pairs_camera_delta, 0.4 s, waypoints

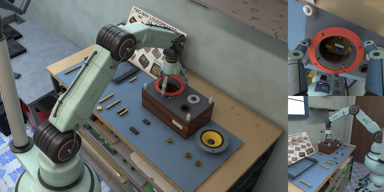R 122 -53 1425, 0 72 69, 54 58 -60, 138, tips 0 -76 148, 67 38 147, -67 38 147. Base. Camera 1115, 0 -72 -70

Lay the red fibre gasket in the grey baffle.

position x=+0 y=+2 z=+2 rotation rx=+0.0 ry=+0.4 rz=+0.3 grip=-15 thumb thumb_x=+0 thumb_y=+11 thumb_z=+2 index index_x=-18 index_y=-8 index_z=+4 middle middle_x=+16 middle_y=-8 middle_z=+4 | base forward=+0 left=+0 turn_left=+0.0
